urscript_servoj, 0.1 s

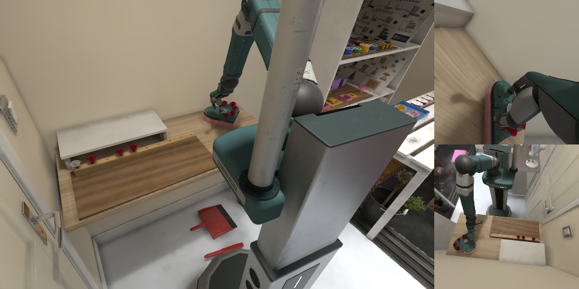R joints 7 54 103 -16 -18, 644 -66 120, 3 -19 -98, 99 14 1, 26, tips 15 19 124, 16 75 125, 7 44 74. Torso joints 833. Base. Camera -331 417 734, 70 -36 -61, -41 -91 6
servoj([0.1187, 0.9367, 1.7990, -0.2724, -0.3202])
rq_move(187)
set_thumb([0.015, 0.019, 0.124])
set_index([0.016, 0.075, 0.125])
set_middle([0.007, 0.044, 0.074])
set_torso([0.833])
set_base([0.000, 0.000, 0.0000])

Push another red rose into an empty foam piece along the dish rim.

servoj([-0.0041, 0.9096, 1.8685, -0.3065, -0.3073])
rq_move(186)
set_thumb([0.015, 0.018, 0.124])
set_index([0.016, 0.074, 0.125])
set_base([0.000, 0.000, -0.0001])
